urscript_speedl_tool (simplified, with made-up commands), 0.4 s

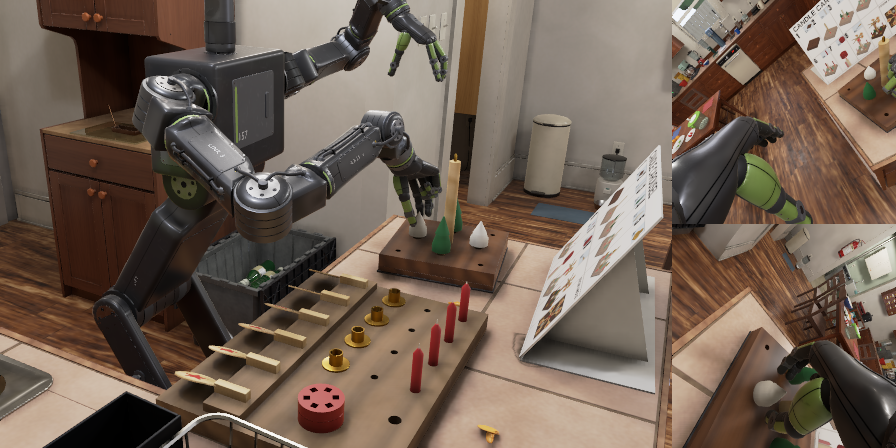R 181 472 1251, 27 95 -15, 46 1 89, 49, tips 15 15 125, 24 79 125, 7 79 126, -10 40 66, -22 40 58. L 195 243 1586, 0 100 0, -91 0 41, 96, tips 15 12 123, 21 -106 124, 4 -106 125, -13 -107 122, -28 -104 102. Base. Camera 563, 1 37 93, 100 -3 0

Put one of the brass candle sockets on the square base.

right: speedl(in_tool([-0.013, -0.056, -0.094, 0.00, 0.00, 0.00]), a=5)
right: rq_move(126)
right: set_thumb([0.000, 0.000, 0.000])
right: set_index([0.000, 0.000, 0.000])
right: set_middle([0.000, 0.000, 0.000])
right: set_ring([0.000, 0.000, 0.000])
right: set_little([0.002, -0.003, 0.002])
left: speedl(in_tool([0.000, 0.000, 0.000, 0.00, 0.00, 0.00]), a=5)
left: rq_move(0)
left: set_thumb([0.000, 0.000, 0.000])
left: set_index([0.000, 0.000, 0.000])
left: set_middle([0.000, 0.000, 0.000])
left: set_ring([0.000, 0.000, 0.000])
left: set_little([0.000, 0.000, 0.000])
set_base([0.000, 0.000, 0.000])
